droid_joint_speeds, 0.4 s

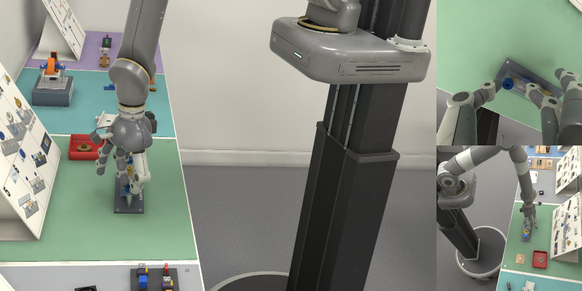R joints -8 59 -9 113 38 14 31, 508 -6 833, 0 0 -100, 29 -96 0, 23, tips 0 -26 176, 30 94 176, 0 20 177, -30 94 176. Torso joints 935. Camera 749 1143 1502, -33 -84 -43, -94 33 10

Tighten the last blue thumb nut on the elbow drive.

[0.06, -0.03, 0.07, 0.01, -0.28, -0.04, -0.34, 0.83, 0.000, 0.003, 0.000, 0.000, 0.055, -0.032, 0.000, 0.003, 0.001, 0.000, 0.055, -0.032, 0.000]
